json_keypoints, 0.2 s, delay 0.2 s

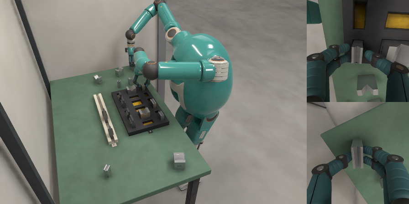R 256 -491 49, 0 -1 -100, 35 94 -1, 15, tips 0 -17 145, 12 16 146, -12 16 146. L 287 -171 61, -5 1 -100, 100 -1 -5, 28, tips 0 22 144, 12 -23 146, -12 -23 146. Base. Camera 689 1041 926, -29 -73 -62, -93 37 -1
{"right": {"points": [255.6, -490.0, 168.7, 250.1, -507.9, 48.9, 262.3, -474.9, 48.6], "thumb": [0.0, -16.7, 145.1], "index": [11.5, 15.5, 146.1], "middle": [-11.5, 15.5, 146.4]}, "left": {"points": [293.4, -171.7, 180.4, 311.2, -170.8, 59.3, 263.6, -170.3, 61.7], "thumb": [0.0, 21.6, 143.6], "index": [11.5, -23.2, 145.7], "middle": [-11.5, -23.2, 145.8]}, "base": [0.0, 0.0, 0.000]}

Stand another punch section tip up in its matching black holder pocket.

{"right": {"points": [258.8, -479.4, 206.0, 255.4, -490.0, 86.1, 263.1, -471.3, 85.9], "thumb": [0.0, 14.7, 126.7], "index": [11.5, -8.1, 134.4], "middle": [-11.5, -9.2, 134.7]}, "left": {"points": [323.2, -138.6, 225.9, 345.0, -137.7, 104.7, 289.7, -137.2, 107.4], "thumb": [0.0, 25.8, 145.1], "index": [11.5, -25.3, 146.1], "middle": [-11.5, -25.4, 146.2]}, "base": [-0.1, 0.1, 0.000]}
